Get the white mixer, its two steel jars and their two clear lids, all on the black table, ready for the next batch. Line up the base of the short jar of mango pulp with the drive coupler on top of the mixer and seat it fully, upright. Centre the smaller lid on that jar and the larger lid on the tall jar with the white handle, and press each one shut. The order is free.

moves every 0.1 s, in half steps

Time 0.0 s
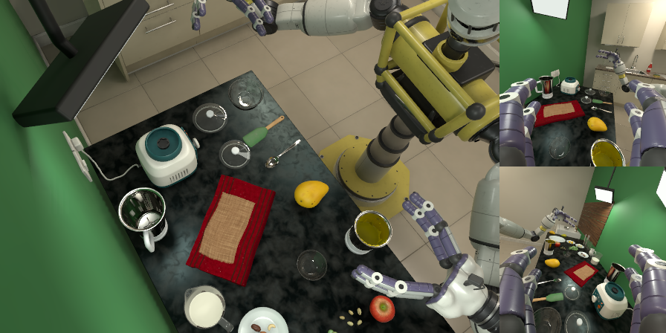C565 R499728484527507404410467473202t529383735i529616735m471616735r471384735e536821589 L600732312424507565565492576202t529617735i529383734m471383734r471617734e715828287

Rt500501500i500499500m500499500r500501500
R496514495502510497500t500512500i500488500m500488500r500512500
R491538485507524491500
R486558476511536486500t500510499i500489499m500489499r500510499
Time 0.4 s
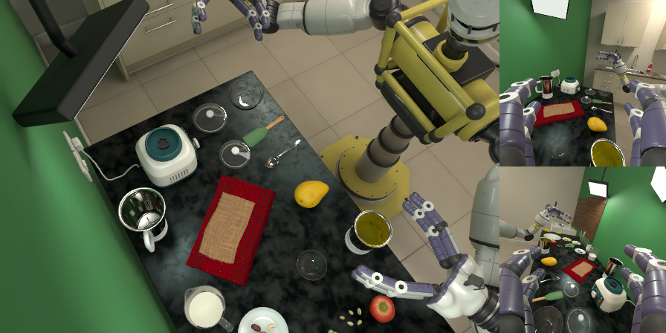C565 R497732482517510402406472481184t529395735i529605735m471605735r471395735e538823592 L600732312424507565565492576202t529617735i529383734m471383734r471617734e715828287

R484568472514542483500t500506499i500490499m500490499r500510499
R483572469514546483500t500505500i500489500m500489500r500511500
R484570472512546484500t500506500i500488500m500488500r500512500
R482572471512546484500t500508500i500488500m500488500r500512500e532514553
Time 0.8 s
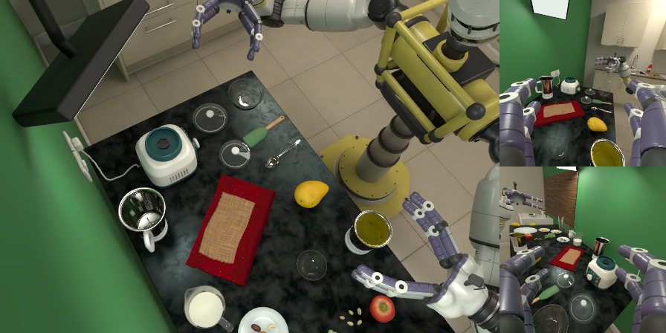C565 R492747476487519403402485510162t529403734i529591735m471591735r471409735e545829606 L600732312424507565565492576202t529617735i529383734m471383734r471617734e715828287

R482572471514544483500t500508500i500488500m500488500r500512500e520504539
R485572468514544483500t500508500i500488500m500488500r500512500e510494526
R483572466514546483500t500508500i500488500m500488500r500512500
R483570466514544483500t500509500i500488500m500488500r500512500
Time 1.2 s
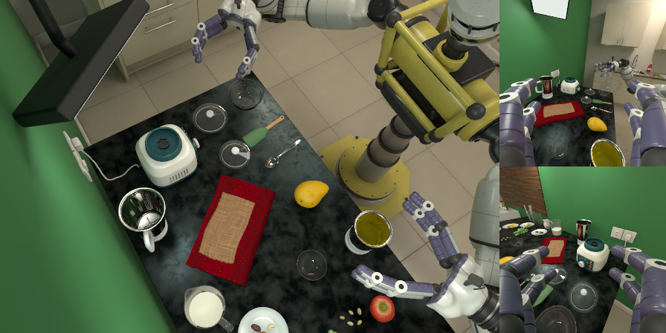C565 R487762469461531413408495540136t529414734i529575734m471575734r471424734e548828611 L600732312424507565565492576202t529617735i529383734m471383734r471617734e715828287

R482570468515544484500t500510500i500495500m500495500r500505500
R481572465515544484500t500510500i500495500m500495500r500505500e469488448
R481570465515544484500t500510500e463490428
R481572465516544482500t500498500i500499500m500499500r500501500e459490412
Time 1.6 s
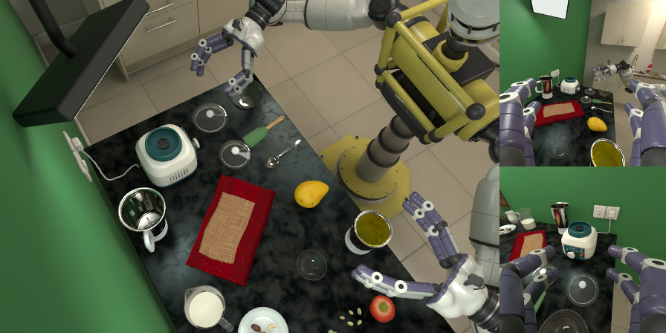C565 R482778464441544432425500566117t529427734i529569734m471569734r471430734e542826603 L600732312425507565565492576202t529617735i529383734m471383734r471617734e715828287

R481570465516546482500t500504500i500489500m500489500r500511500
R483570466516544482500t500505500i500499500m500499500r500501500
R482572468515540484500t500505500
R482570474511528489500t500502500i500501500m500501500r500499500e480476454
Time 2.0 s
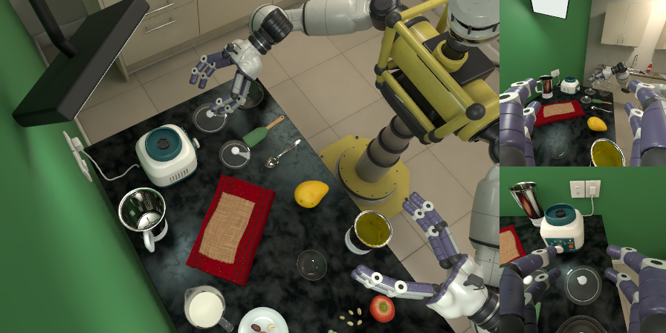C565 R478793458431557456446501584112t529430734i529567734m471567734r471433734e536825584 L600732312425507565565492576202t529617735i529383734m471383734r471617734e715828287

R488562480506514495500t500502500i500502500m500502500r500498500e492484497
R490542490r500499500
R496522495
hold
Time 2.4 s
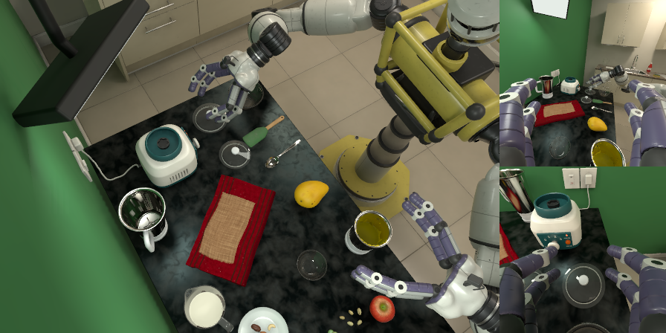C565 R476800456430559460450500587111t529432734i529568734m471568734r471432734e535823583 L600732312424507565565492576202t529617735i529383734m471383734r471617734e715828287

hold
R500504500t500501500i500499500m500499500r500501500
R500526500t500512500i500488500m500488500r500512500
R499546502
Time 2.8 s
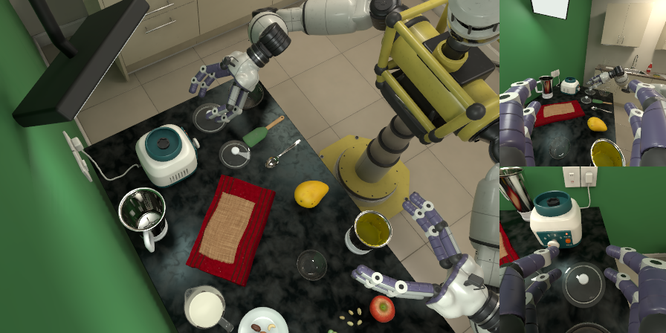C565 R477803456430559459449500586097t529439735i529562734m471562734r471438734e536824584 L600732312424507565565492576202t529617735i529383734m471383734r471617734e715828287

R499558502t500512500i500488500m500488500r500512500
R499554502t500501500i500499500m500499500r500501500
R500546500t500506499i500491499m500491499r500509499
R499538502t500505500i500495500m500495500r500505500
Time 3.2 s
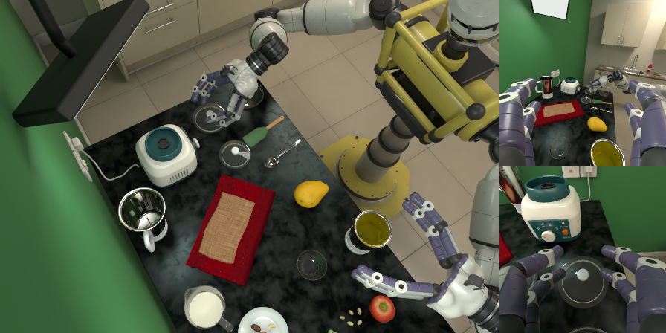C565 R476814456430559459450500586080t529447734i529552734m471552734r471448734e539829588 L600732312424507565565492576202t529617735i529383734m471383734r471617734e715828287

R500522500
Rt500502500i500496500m500496500r500504500
Rt500509498i500486497m500486497r500514497
Rt500503500i500496500m500496500r500504500
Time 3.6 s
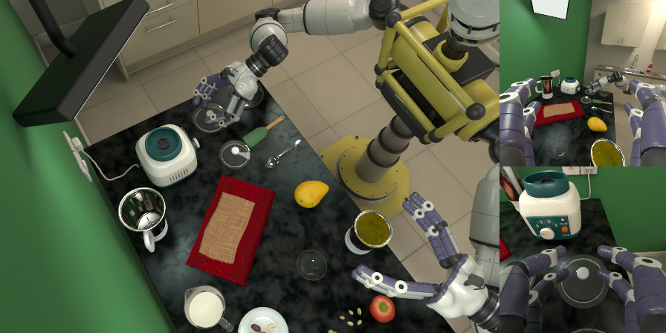C565 R476815456430559459450500586062t529455733i529542733m471542733r471458733e540830590 L600732312424507565565492576202t529617735i529383734m471383734r471617734e715828287

Rt500504500i500496500m500495502r500505502
Rm500494501r500506501
Rm500489498r500511498
Rm500488497r500512497
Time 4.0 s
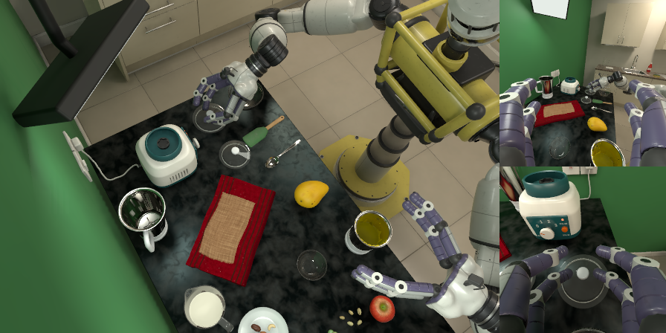C565 R476815456430559459449500586061t529456734i529542734m471535733r471465733e540830590 L600732312424507565565492576202t529617735i529383734m471383734r471617734e715828287

Rm500489498r500511498
Rm500491498r500509498
Rm500491498r500509498
Rm500491498r500509498
Rm500491498r500509498
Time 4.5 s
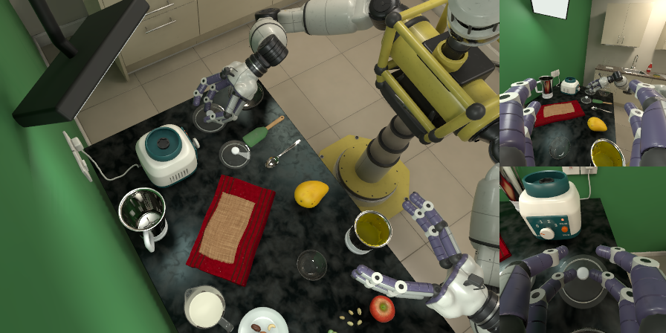C565 R476815456430559459449500586060t529456734i529542734m471525732r471475732e540830589 L600732312424507565565492576202t529617735i529383734m471383734r471617734e715828287

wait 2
R500498500 L500498500
R500490500e498480506 L500490500e510486497
R500476500e497460513 L500476500e514472495
R499460502e498442516 L503464500e515458497
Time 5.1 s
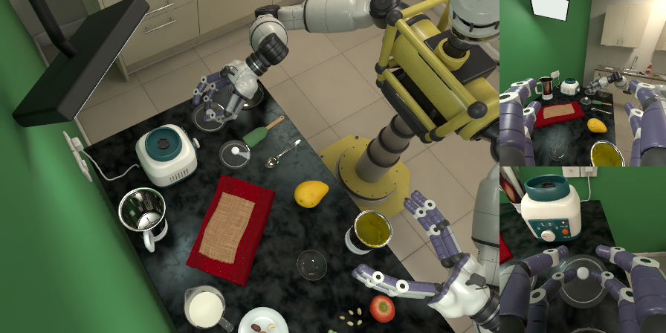C565 R476812456430558459450500586060t529456734i529542734m471525732r471475732e539826590 L600729312425507565565492576202t529617735i529383734m471383734r471617734e716825287

R500454503e496434515 L503456500e515450497
R500450500e496430512 L500450500e514444495
R503444500e495430509 L500444500e509440495
R500444500e495432509 L500444500e508442496
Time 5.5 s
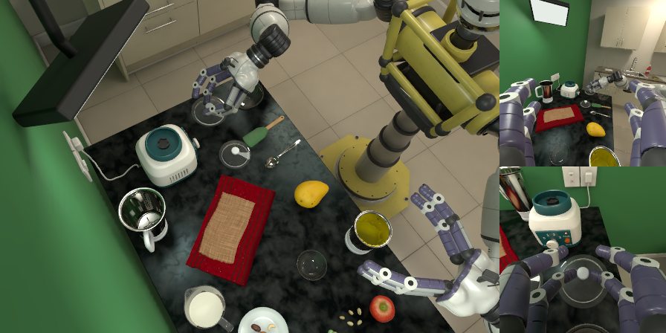C565 R476801456430559459450500586060t529456734i529542734m471525732r471475732e538812592 L600718312425507565565492576202t529617735i529383734m471383734r471617734e719814286

R499450502e498440509 L502452501e507450498
R499458502e499448507 L500458500e508456499
R500460500e501450508 L498460499e507458501
R503458500e499448507 L501458498e507456501
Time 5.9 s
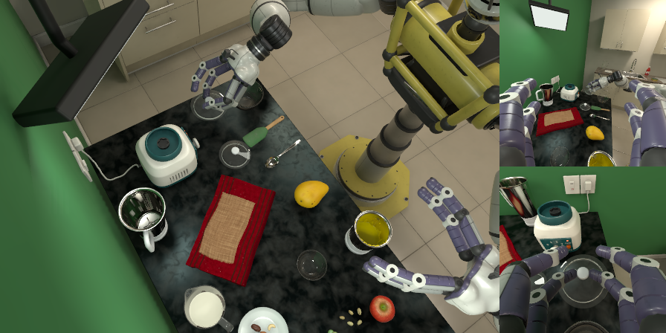C565 R476792456430559459450500586060t529456734i529542734m471525732r471475732e538801594 L600709312425507565565492576202t529617735i529383734m471383734r471617734e720804285

R501454498e501448506 L500456500e506454499
R500452500e499446504 L500454500e506452499
R500454500e499446504 L500454500e506452499
R500456500e501448506 L500458500e506454499
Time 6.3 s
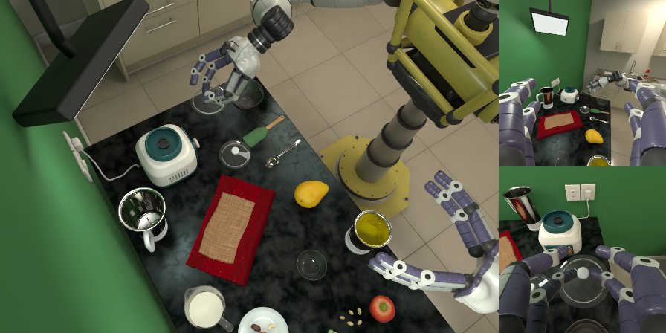C565 R476783456430559459450500586060t529456734i529542734m471525732r471475732e538790595 L600699312424507565565492576202t529617735i529383734m471383734r471617734e721794285

R500456500e501448506 L498456499e506454499
R500454500e499446507 L500454500e506452499
R502452501e498446506 L500452500e507450498
R500454500e499448504 L500456500e507454498
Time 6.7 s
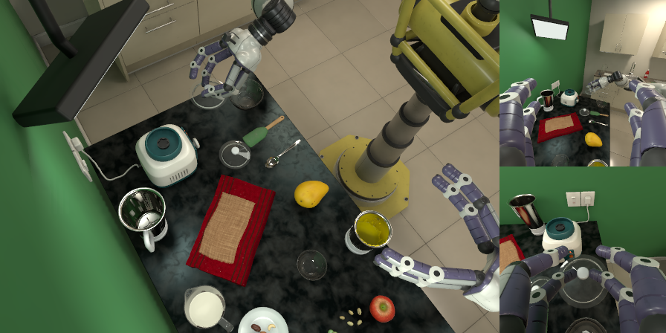C565 R476773456430559459450500586060t529456734i529542734m471525732r471475732e538779595 L600690312424507565565492576202t529617735i529383734m471383734r471617734e722784285

R500456500e499448504 L501456498e506454499
R500462500e499450507 L500460500e507458501
R500468500e503454510 L500468500e510464500
R500480500e501466508 L500480500e510474500
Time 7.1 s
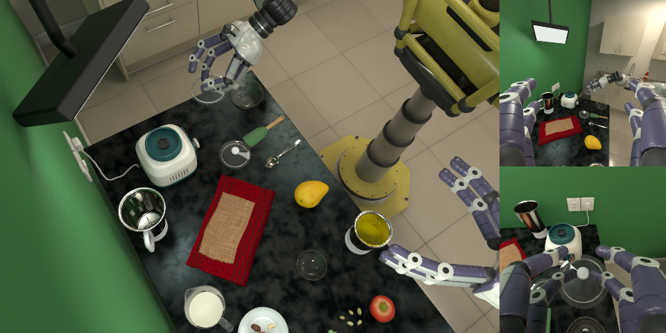C565 R476766456430559459450500586060t529456734i529542734m471525732r471475732e538769597 L600683312424507565565492576202t529617735i529383734m471383734r471617734e723775285

R500490500e501482506 Le507488501
R500498500
hold
hold
